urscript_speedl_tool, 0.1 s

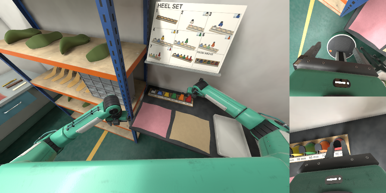R 409 647 563, 14 90 41, 94 1 -33, 23. L -153 576 263, 0 100 0, 100 0 2, 110. Base. Camera 731, 0 76 65, 100 0 0

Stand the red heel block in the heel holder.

speedl(in_tool([-0.001, -0.008, -0.001, 0.00, 0.00, 0.00]), a=5) # right
rq_move(108) # right
speedl(in_tool([0.001, -0.005, -0.002, 0.01, -0.02, 0.00]), a=5) # left
rq_move(93) # left
set_base([0.000, 0.000, 0.00])
